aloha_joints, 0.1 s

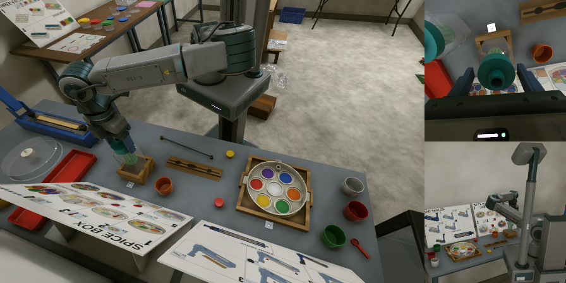R joints -58 71 -88 103 -107 -84 120, 561 70 165, 1 1 -100, -27 96 1, 75. Torso joints 539. Base. Camera 652 541 626, -47 -43 -77, -64 76 -4
[-1.010, 1.241, -1.541, 1.799, -1.874, -1.472, 2.097, 0.68, 0.539, 0.000, 0.000, 0.000]

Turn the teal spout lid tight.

[-1.010, 1.191, -1.501, 1.795, -1.922, -1.423, 1.632, 0.69, 0.538, 0.000, 0.000, 0.000]
